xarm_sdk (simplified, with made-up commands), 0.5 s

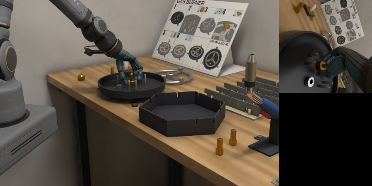R 440 -229 897, -8 -26 -96, 90 -44 4, 39, tips 13 13 105, 18 65 106, 3 65 105. Base. Camera -659 -649 1255, 89 32 -33, 33 -94 -2
arm.set_servo_cartesian([440.2, -229.4, 896.8, 177.7, 15.4, 63.5])
arm.set_gripper_position(415)
arm.move_thumb(13.0, 13.3, 104.8)
arm.move_index(18.1, 65.4, 105.9)
arm.move_middle(3.1, 65.1, 105.3)
base.move(0.0, 0.0, 0.0)

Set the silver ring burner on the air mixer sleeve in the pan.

arm.set_servo_cartesian([469.8, -238.6, 947.6, 177.8, 6.5, 60.3])
arm.set_gripper_position(496)
arm.move_thumb(13.0, 9.4, 104.8)
arm.move_index(17.3, 69.4, 105.9)
arm.move_middle(3.1, 68.9, 105.2)
base.move(-0.1, 0.0, 0.0)
